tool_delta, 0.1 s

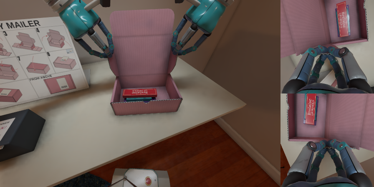R 117 124 312, -39 90 19, 56 8 82, 4, tips 0 -9 125, 8 0 124, 0 9 121, -8 0 123. L -108 123 301, 37 90 22, 56 -3 -83, 4, tips 0 10 124, 9 0 124, 0 -8 122, -7 0 123. Base. Head 2 46. Camera 312, -2 72 69, 100 3 0

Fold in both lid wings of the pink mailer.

R511490509504502517496t500530476i463500464m500466470r535500467 L511510510496502484496t500471477i463500466m500536466r535500467 B500500500
